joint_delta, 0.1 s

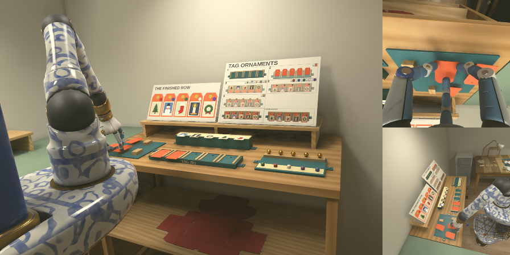R joints -52 43 -18 103 2 21 -25, 504 292 890, 31 1 -95, 43 89 15, 36, tips 0 -28 146, 24 18 146, -18 11 144. Torso joints 584. Base. Camera -402 -580 1248, 85 46 -24, 46 -89 -9

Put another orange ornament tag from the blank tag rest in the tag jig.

R500484498506497509498486t500505499i496493498m500500500 B500500500
